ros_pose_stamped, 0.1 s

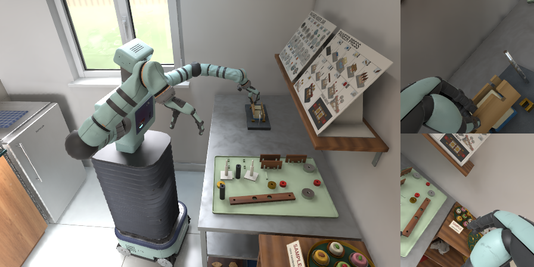R 456 -326 436, 0 0 -100, 100 0 0, 81, tips 13 -10 103, 18 89 104, 3 90 105. L 597 493 123, 0 0 -100, -98 -20 0, 1, tips 13 -31 104, 19 -45 105, 5 -44 105. Base. Camera 706 -945 874, -26 78 -57, 96 29 -4
right_pose: {position: {x: 0.4556, y: -0.3264, z: 0.4360}, orientation: {x: -0.707, y: -0.707, z: 0.002, w: 0.001}}
right_gripper: {position: 0.0806}
right_thumb: {thumb_x: 0.0126, thumb_y: -0.0103, thumb_z: 0.1033}
right_index: {index_x: 0.0178, index_y: 0.0890, index_z: 0.1043}
right_middle: {middle_x: 0.0034, middle_y: 0.0896, middle_z: 0.1053}
left_pose: {position: {x: 0.5965, y: 0.4925, z: 0.1229}, orientation: {x: -0.774, y: 0.633, z: 0.000, w: 0.003}}
left_gripper: {position: 0.0006}
left_thumb: {thumb_x: 0.0127, thumb_y: -0.0311, thumb_z: 0.1039}
left_index: {index_x: 0.0189, index_y: -0.0446, index_z: 0.1048}
left_middle: {middle_x: 0.0049, middle_y: -0.0442, middle_z: 0.1055}
base: {forward: 0.0000, left: 0.0000, turn_left: 0.000}

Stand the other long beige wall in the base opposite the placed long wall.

left_pose: {position: {x: 0.5965, y: 0.4923, z: 0.1211}, orientation: {x: -0.769, y: 0.640, z: 0.009, w: 0.007}}
left_gripper: {position: 0.0000}
left_thumb: {thumb_x: 0.0144, thumb_y: -0.0496, thumb_z: 0.0962}
left_index: {index_x: 0.0179, index_y: -0.0371, index_z: 0.1016}
left_middle: {middle_x: 0.0044, middle_y: -0.0344, middle_z: 0.1001}
